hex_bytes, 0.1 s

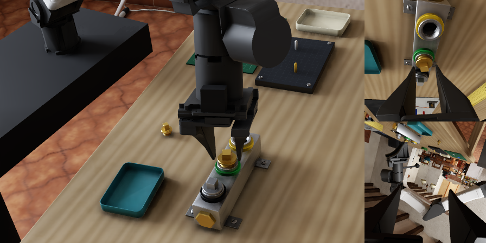R -425 438 560, 90 25 37, -42 24 87, 75. L -5 534 613, -7 94 -33, 98 1 -19, 32. Camera 606, -7 61 79, 99 12 0

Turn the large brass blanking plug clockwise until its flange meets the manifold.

8008008008008008000008197FD8007938116C6936
